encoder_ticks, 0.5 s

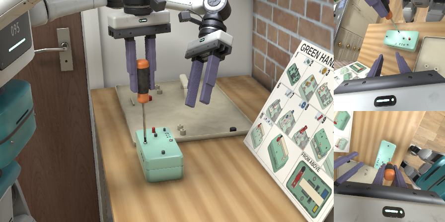R joints 123 -4 -106 81 -54 80 140, 392 87 209, 0 0 -100, -89 -45 0, 29. L joints 98 42 -104 69 140 -79 55, 516 156 146, -20 -62 -75, -62 68 -40, 46. Torso joints 381. Base. Camera 529 -1031 574, -7 93 -36, 100 6 -3
3448,2001,843,2967,1439,2955,3641,29,3158,2521,860,2837,3641,1145,2674,46,381,0,0,2048

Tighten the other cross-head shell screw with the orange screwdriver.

3428,2008,879,2967,1405,2985,3451,1,3158,2521,860,2837,3641,1145,2674,46,381,0,0,2048
